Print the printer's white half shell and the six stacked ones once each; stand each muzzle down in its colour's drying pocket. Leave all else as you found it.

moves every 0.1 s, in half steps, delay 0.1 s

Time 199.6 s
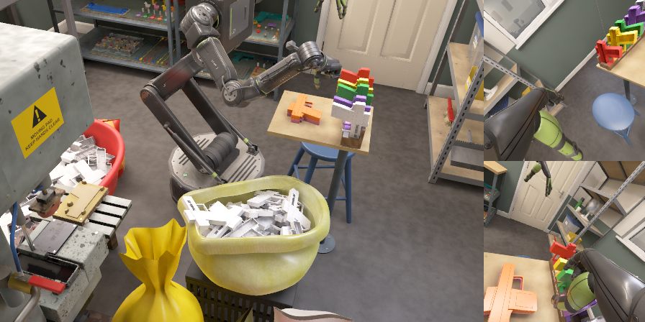C540 R588698597518596521567472569036t515512624i515582625m506543574r490540566l478539559e507704574 L608680715500600500412499548096t515512623i521394624m504394625r487393622l472396602e565660794

R467586533451478472500
R473580535445488480500
R480562530453496489500
R488542522467500494500
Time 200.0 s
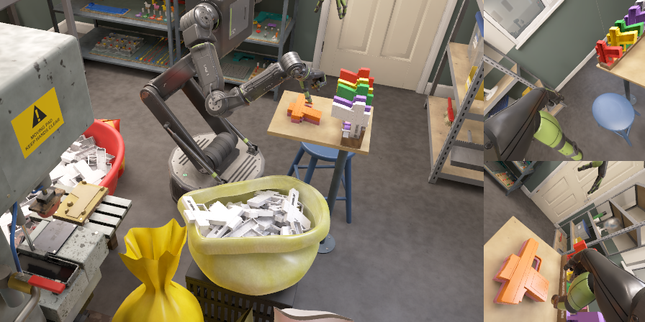C540 R582717602538592492549487586036t515512624i515582625m506543574r490540566l478539559e493715576 L607680715500600500412499548096t515512623i521394624m504394625r487393622l472396602e565660794

R493520511482502498500
R497506503494500499500
hold
R499498498500500500500
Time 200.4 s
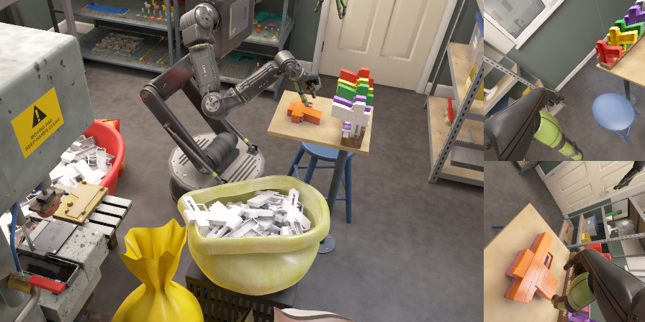C540 R580723605541588477549500587036t515512624i515582625m506543574r490540566l478539559e490717577 L607680715500600500412499548096t515512623i521394624m504394625r487393622l472396602e565660794

hold
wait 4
R499500498
hold
R498500500
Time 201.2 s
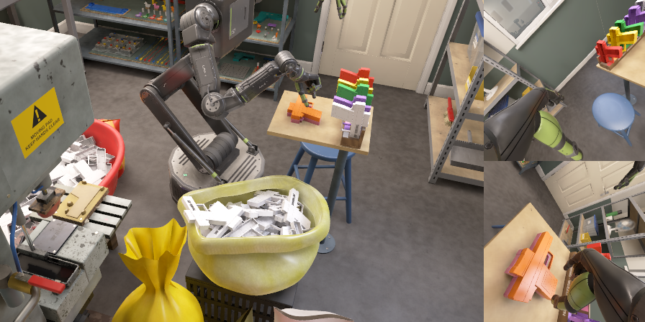C540 R581723605541588477549500587036t515512624i515582625m506543574r490540566l478539559e490717577 L607680715500600500412499548096t515512623i521394624m504394625r487393622l472396602e565660794

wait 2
R498500500t500499500i500501500
R503508497t500497500i500503500
R508520494
R515534489
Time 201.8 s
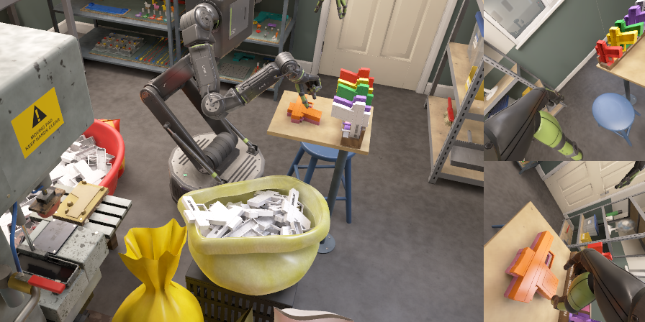C540 R582725604541588477549500587039t515510624i515585625m506543574r490540566l478539559e490718578 L607680715500600500412499548096t515512623i521394624m504394625r487393622l472396602e565660794

R520544486
R517544488
R515536489
R510524492
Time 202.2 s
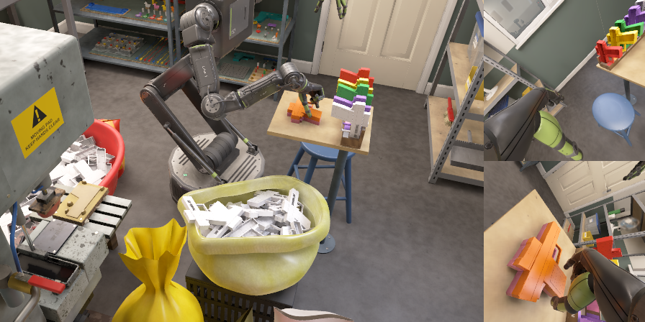C540 R585734602541588477549500587040t515509624i515585625m506543574r490540566l478539559e489719579 L607680715500600500412499548096t515512623i521394624m504394625r487393622l472396602e565660794

R505514495
hold
hold
R498498500t500505500i500495500
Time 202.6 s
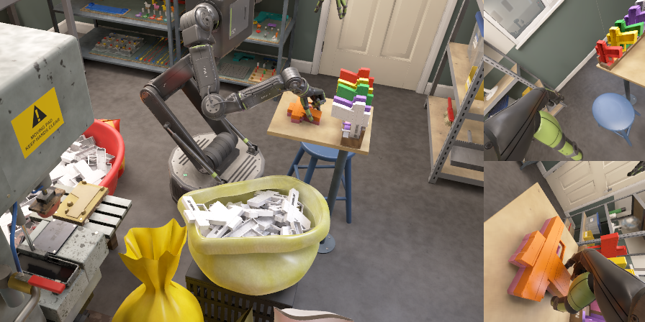C540 R587737601541588477549500587040t515509624i515585625m506543574r490540566l478539559e489720580 L607680715500600500412499548096t515512623i521394624m504394625r487393622l472396602e565660794

hold
Rt500505500i500495500
Rt500504500i500495500
Rt500503500i500495500
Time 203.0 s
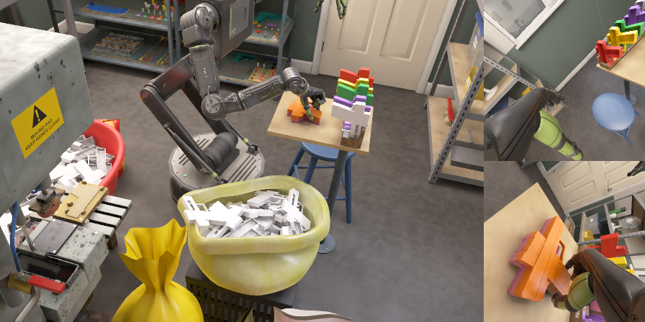C540 R587737601541588477549500587032t515514624i515580625m506543574r490540566l478539559e489720580 L607680715500600500412499548096t515512623i521394624m504394625r487393622l472396602e565660794

Rt500503500i500495500
hold
Rt501512498i502489498m500500498r500500498l501500498
Rt501520496i502481496m500500497r500500497
Rt501521496i502480496m500500497r500500497l501500497
R498496500t501523496i502478495m500500497r500500497
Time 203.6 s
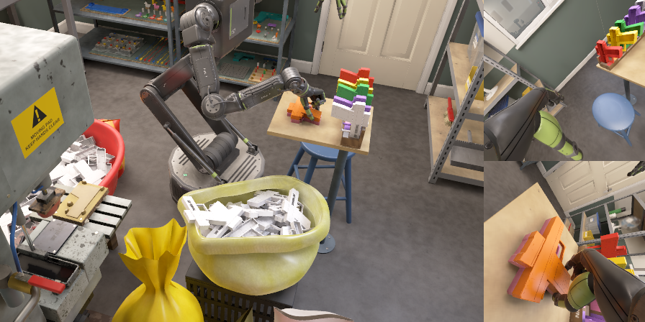C540 R587737601541588477549500587028t515517624i515576625m506543572r490540564l479539558e489720580 L607680715500600500412499548096t515512623i521394624m504394625r487393622l472396602e565660794

R498490500t502522496m500500497r500500497l500500498
R498482500m500500497r500500497l500500498
R498470500m500500497r500500497l500500498
R498462500
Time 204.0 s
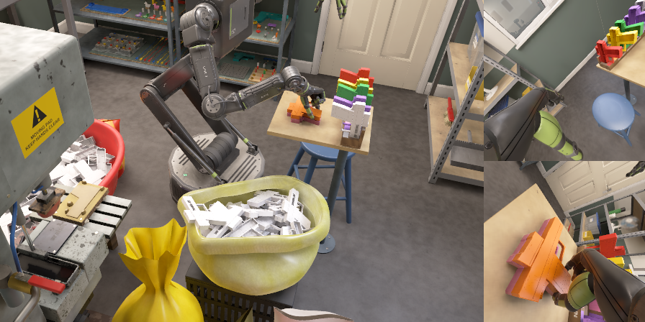C540 R587735601541588477549500587027t515517624i515576625m506543568r490540561l479540555e490720580 L607680715500600500412499548096t515512623i521394624m504394625r487393622l472396602e565660794

R499464498m500500497r500501497l500501498
R499476498
R500486500
Rm500501498r499501499l500501498
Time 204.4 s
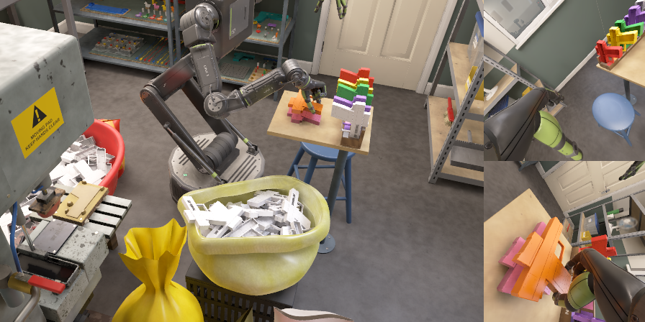C540 R587729601541588477549500587027t515517624i515575625m506543565r490541557l479540553e492717578 L607680715500600500412499548096t515512623i521394624m504394625r487393622l472396602e565660794

R498498500
hold
R497498495500502500500t501522495r500502499
R490496483500508500500
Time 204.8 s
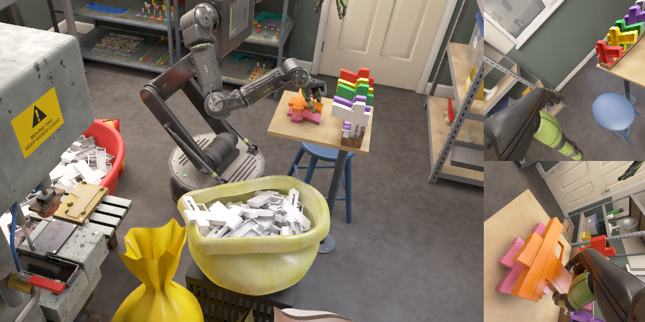C540 R587728601541588477549500587028t515517624i515576625m506544563r490542556l478541551e492717578 L607680715500600500412499548096t515512623i521394624m504394625r487393622l472396602e565660794

R482494463500516500500
R471490433500528500500e466500488
R461486408500540500500e453498482
R452484395500546500500e446492478
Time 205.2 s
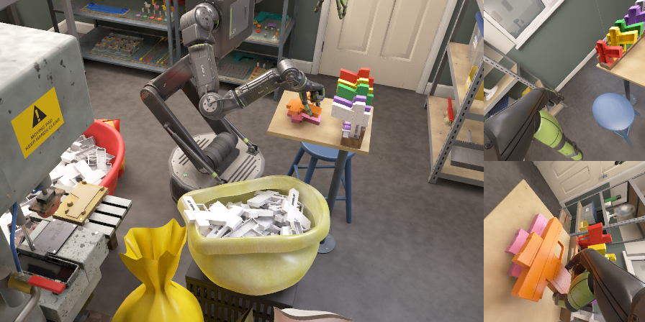C540 R583727590536588470563500578028t515517624i515576625m506544563r490543556l478541551e488717576 L608680715500600500412499548096t515512623i521394624m504394625r487393622l472396602e565660794

R446484394500546502500e444488478
R441486397500546502500e443488482
R436486402500548500500e442488484
R431486405500548500500e441488488
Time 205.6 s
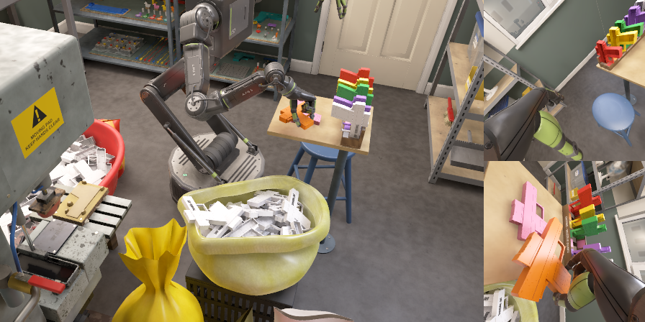C540 R570724567523589460586501551028t515517624i515576625m506544563r490543556l478541551e476715572 L607680715500600500412499548096t515512623i521394624m504394625r487393622l472396602e565660794

R424486405500548502500e443486490
R422486409500548502500
R417488412500550500500
R412488414500550500500
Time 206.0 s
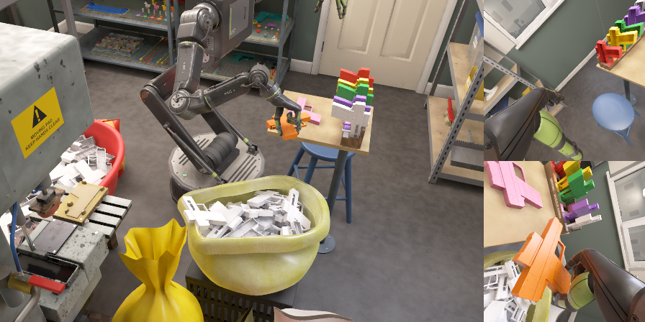C540 R553721546507589455599501517028t515517624i515576625m506544563r490543556l478541551e462712569 L607680715500600500412499548096t515512623i521394624m504394625r487393622l472396602e565660794

R407488417500550502500e448488502
R404488423500550502500e453492507
R402490429500550502500e454494509
R399492432500548500500e458496512
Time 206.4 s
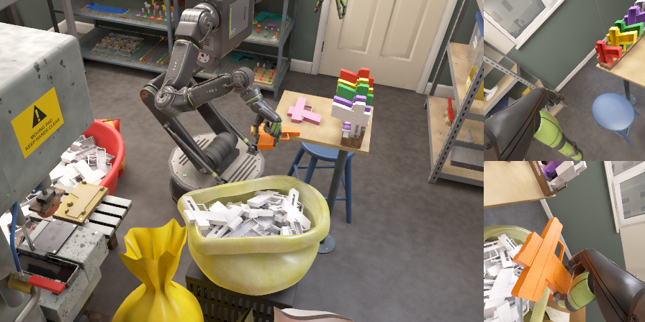C540 R529719526487589457597501474028t515517624i515576625m506544563r490543556l478541551e448709570 L607680715500600500412500548096t515512623i521394624m504394625r487393622l472396602e565660794

R396494437502548500500e462500513
R393494443501548502500e467502517
R394496447500548502500
R391496450500546502500
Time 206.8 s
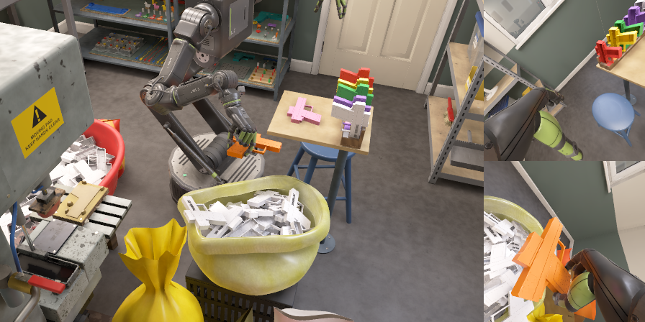C540 R508718515475590464584502446028t515517624i515576625m506544563r490543556l478541551e442709573 L607680715500600500412500548096t515512623i521394624m504394625r487393622l472396602e565660794

R391498457502544500500
R388500462502546500500
R384500467501546502500
R382500471500546502500
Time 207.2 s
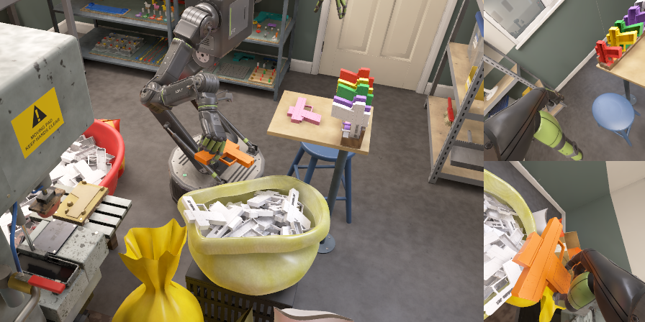C540 R483718506464590475560502420028t515517624i515576625m506544563r490543556l478541551e436710577 L607680715500600501412500548096t515512623i521394624m504394625r487393622l472396602e565660794

R381502475500546500500
R381504483502544500500
R377504488502546500500
R378504493500544500500
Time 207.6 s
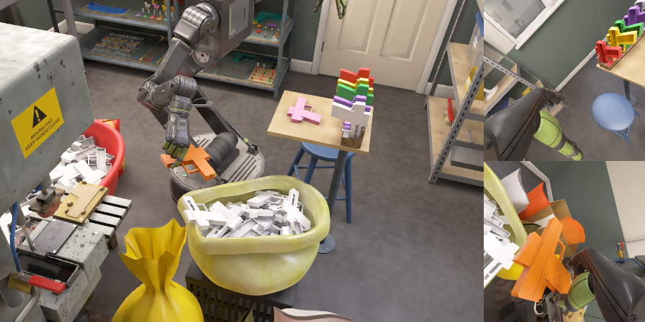C540 R456718502458590489530502405028t515517624i515576625m506544563r490543556l478541551e432712581 L607680715500600500412500548096t515512623i521394624m504394625r487393622l472396602e565660794

R375504498500544500500
R375504504502544500500e478498513
R376506511502544500500e478496513
R379504515500542502500
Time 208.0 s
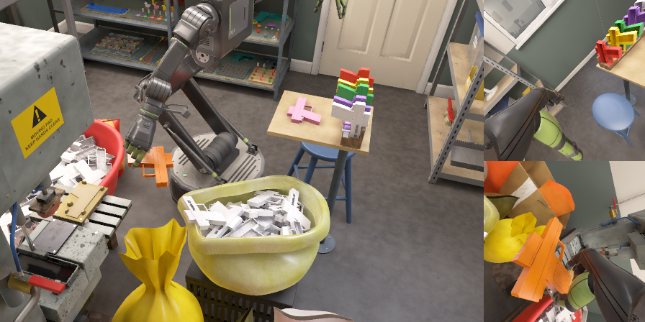C540 R425719503458591506492503400028t515517624i515576625m506544563r490543556l478541551e428712585 L607680715500600501412500548096t515512623i521394624m504394625r487393622l472396602e565660794

R377506521500542502500
R382506527502540500500
R390506527502538500500
R406510512500532500500
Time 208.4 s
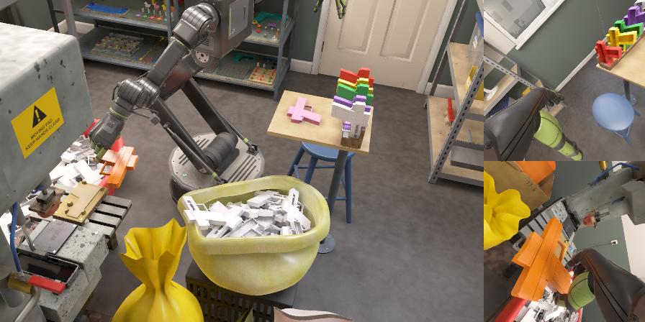C540 R402721508462591517466504406028t515517624i515576625m506544563r490543556l478541551e425712587 L607680715500600500412500548096t515512623i521394624m504394625r487393622l472396602e565660794

R422518491500524500500
R447526462501514502500
R470530445
R486524449
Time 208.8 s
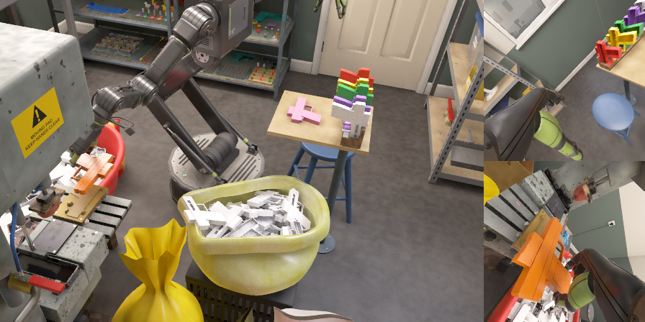C540 R387725504465591524451504413028t515517624i515576625m506544563r490543556l478541551e424708584 L607680715500600500412500548096t515512623i521394624m504394625r487393622l472396602e565660794

R494516466
R500508484
R503500495
hold
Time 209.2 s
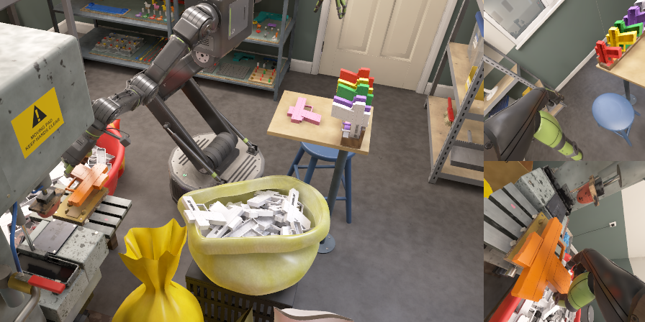C540 R385729498464590524451504413028t515517624i515576625m506544563r490543556l478541551e425703579 L607680715500600501412500548096t515512623i521394624m504394625r487393622l472396602e565660794

R504498501498500500500
R502498500
hold
hold
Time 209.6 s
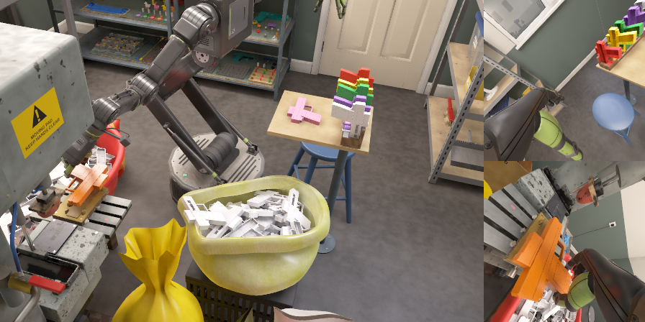C540 R385729497465591523451503413028t515517624i515576625m506544563r490543556l478541551e426704579 L607680715500600501412500548096t515512623i521394624m504394625r487393622l472396602e565660794

hold
hold
R504496501
R506496501
R505496503
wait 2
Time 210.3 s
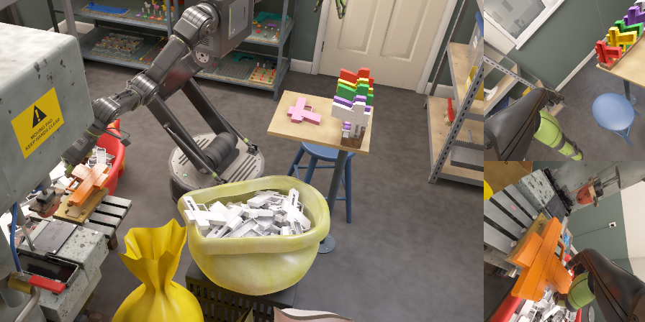C540 R385729498465591523451503413028t515517624i515576625m506544563r490543556l478541551e426704579 L607680715500600501412500548096t515512623i521394624m504394625r487393622l472396602e565660794

hold
R499502487
R494508476498500500500
R490514467496500501500
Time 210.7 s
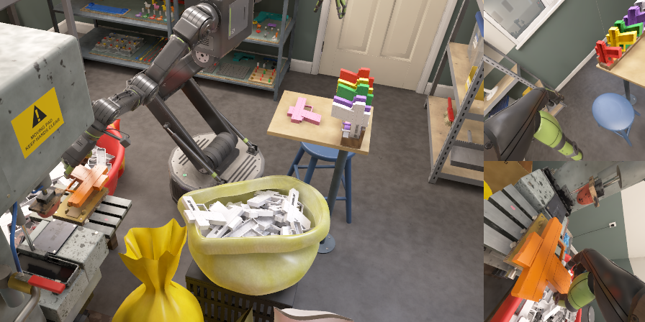C540 R384730495465591523451503413028t515517624i515576625m506544563r490543556l478541551e426702577 L607680715500600501412500548096t515512623i521394624m504394625r487393622l472396602e565660794

R488518464
R492520475
R499518489
R500514498
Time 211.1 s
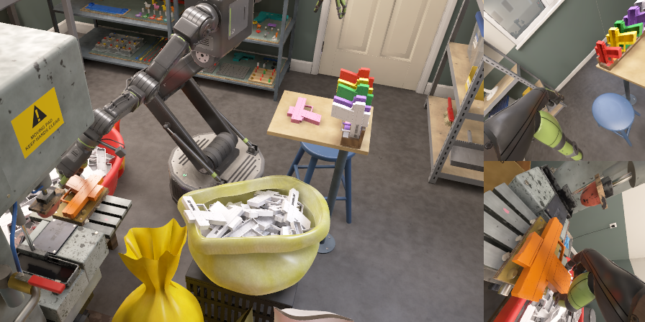C540 R382734490464591522451502413028t515517624i515576625m506544563r490543556l478541551e428698574 L607680715500600501412500548096t515512623i521394624m504394625r487393622l472396602e565660794

R501508502t501517497i502483497
R501504502t500506499i501494499
Rt500499500i500501500
Rt500497500i500503500
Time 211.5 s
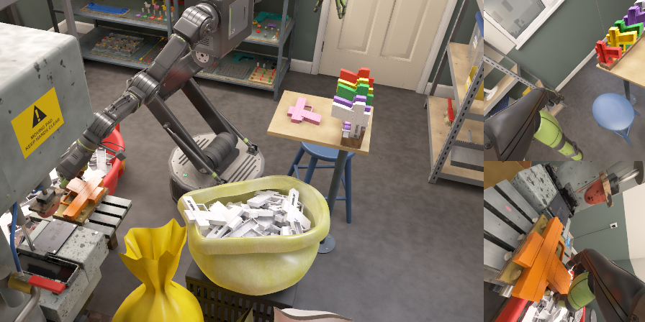C540 R382736490464591522452502413030t515516624i515577625m506544563r490543556l478541551e428699574 L607680715500600501412500548096t515512623i521394624m504394625r487393622l472396602e565660794

Rt500495500i500505500
Rt500493500i500508500m500499505r500498504l500499504
Rt500495500i500505500m500500506l500499503
Rm500500506r500498507l501498505
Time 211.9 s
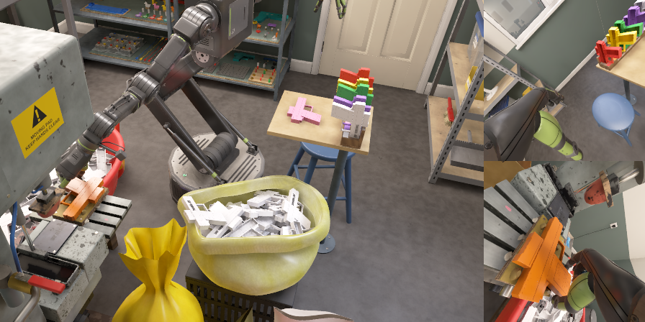C540 R382736490464591521452502413038t514510624i515584625m506544566r490542558l478541553e428699574 L607680715500600501412500548096t515512623i521394624m504394625r487393622l472396602e565660794

R504492499m500500506r500500504l500500503
R512474495m500500505r500500504l500500503
R519454490l500500503
R523446489t500501500m500500502r500500502l500500502e497478489
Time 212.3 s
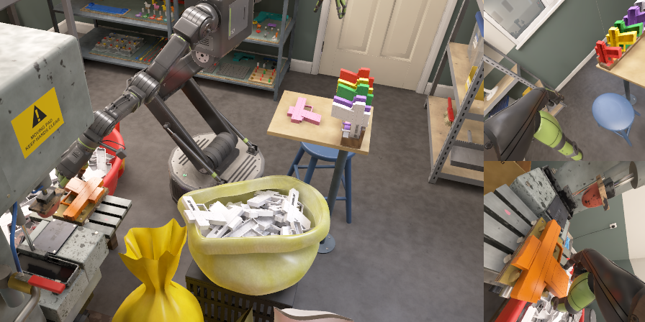C540 R383733489464591521452502413040t515509624i515584625m506544573r490541564l478540557e428698573 L607680715500600501412500548096t515512623i521394624m504394625r487393622l472396602e565660794

R523448491l501500501
R514468495r500499501l501500501
R506486499r500499501
Rl500499501
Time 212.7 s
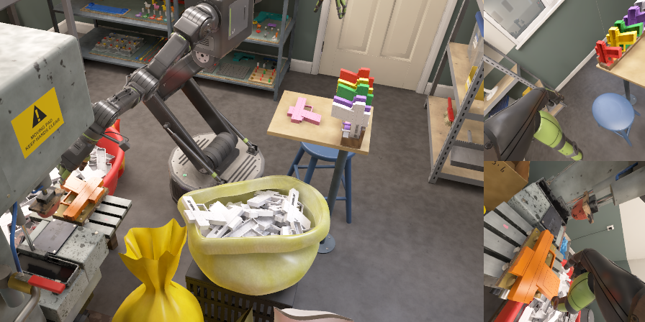C540 R387725487464591521452502413040t515509624i515584625m506544574r490540566l479540559e428694571 L607680715500600501412500548096t515512623i521394624m504394625r487393622l472396602e565660794

hold
R501496502498500500500t500499500i500501500
R510484511493500496500
R519468523485500492500
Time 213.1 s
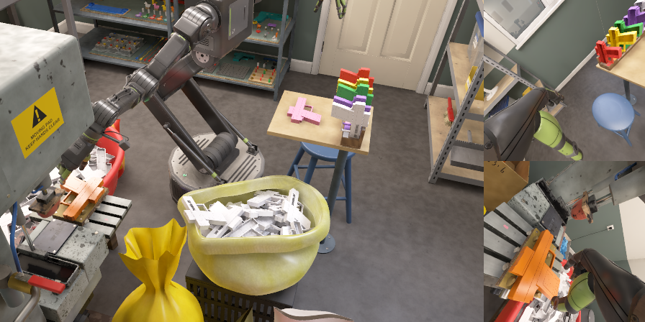C540 R387724487465591520452501413040t515509624i515585625m506544574r490540566l478539560e428695571 L607680715500600501412500548096t515512623i521394624m504394625r487393622l472396602e565660794

R531448541474498487500
R539432557467496484500
R545418567460496480500
R551410568456496479500
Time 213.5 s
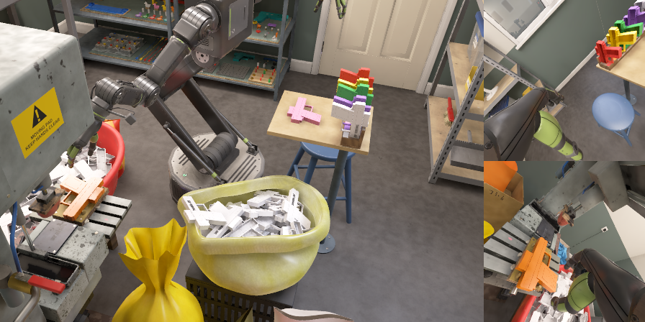C540 R394712496474597500453487413041t515509624i515585625m506544574r490540566l478539560e427706580 L607680715500600501412500548096t515512623i521394624m504394625r487393622l472396602e565660794

R551404552454494476500e519536523
R549402527454494476500
R548396499454496476500
R546394480454496476500
